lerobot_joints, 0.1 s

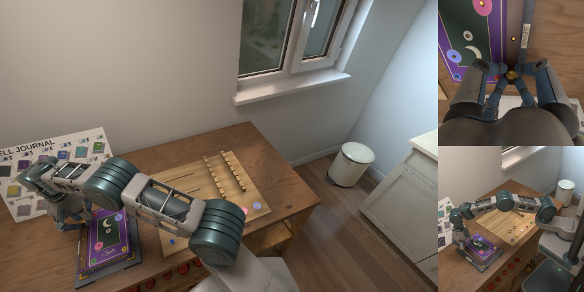R joints -24 -30 63 48 0 68 2, 524 498 82, 0 0 -100, 62 79 0, 28, tips 0 -23 157, 23 0 157, 0 24 158, -24 0 158. Torso joints 577. Base. Camera 18 136 794, 69 -24 -69, -33 -94 0
{"j1.pos": -24.5, "j2.pos": -29.6, "j3.pos": 63.2, "j4.pos": 48.3, "j5.pos": 0.3, "j6.pos": 68.3, "j7.pos": 2.0, "grip.pos": 17, "thumb_x.pos": 0.0, "thumb_y.pos": -23.4, "thumb_z.pos": 157.4, "index_x.pos": 23.5, "index_y.pos": 0.0, "index_z.pos": 157.4, "middle_x.pos": 0.0, "middle_y.pos": 23.6, "middle_z.pos": 157.6, "ring_x.pos": -23.7, "ring_y.pos": 0.0, "ring_z.pos": 157.9, "t1.pos": 577.4, "forward.pos": 0.0, "left.pos": 0.0, "turn_left.pos": 0.0}

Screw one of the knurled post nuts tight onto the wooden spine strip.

{"j1.pos": -23.0, "j2.pos": -31.5, "j3.pos": 64.0, "j4.pos": 46.8, "j5.pos": -0.1, "j6.pos": 69.0, "j7.pos": -28.3, "grip.pos": 17, "thumb_x.pos": 0.0, "thumb_y.pos": -23.5, "thumb_z.pos": 157.4, "index_x.pos": 23.3, "index_y.pos": 0.0, "index_z.pos": 157.4, "middle_x.pos": 0.0, "middle_y.pos": 23.7, "middle_z.pos": 157.6, "ring_x.pos": -23.8, "ring_y.pos": 0.0, "ring_z.pos": 157.8, "t1.pos": 577.4, "forward.pos": 0.0, "left.pos": 0.0, "turn_left.pos": 0.0}
